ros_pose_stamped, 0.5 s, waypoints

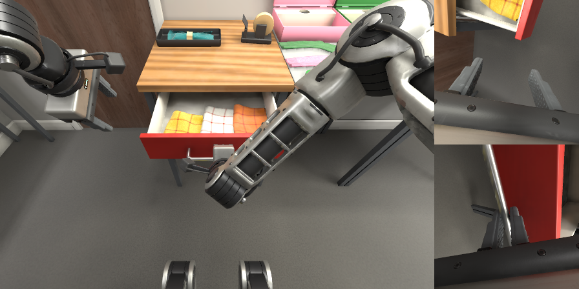R 423 -15 712, 74 0 -67, 67 1 74, 12. L 430 238 891, 43 0 -90, -90 -1 -43, 70. Base. Head 0 52. Camera 115 0 1172, 62 0 -79, 0 -100 0
right_pose: {position: {x: 0.4232, y: -0.0147, z: 0.7119}, orientation: {x: 0.644, y: 0.650, z: 0.286, w: 0.285}}
right_gripper: {position: 0.0118}
left_pose: {position: {x: 0.4303, y: 0.2377, z: 0.8910}, orientation: {x: -0.693, y: 0.687, z: -0.153, w: 0.155}}
left_gripper: {position: 0.0699}
base: {forward: 0.0000, left: 0.0000, turn_left: 0.000}
head: {pan: 0.000, tilt: 0.908}

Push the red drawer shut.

right_pose: {position: {x: 0.5645, y: -0.0134, z: 0.7128}, orientation: {x: 0.641, y: 0.650, z: 0.292, w: 0.284}}
right_gripper: {position: 0.0066}
left_pose: {position: {x: 0.4304, y: 0.2375, z: 0.8906}, orientation: {x: -0.693, y: 0.687, z: -0.153, w: 0.155}}
base: {forward: 0.0002, left: 0.0000, turn_left: 0.000}
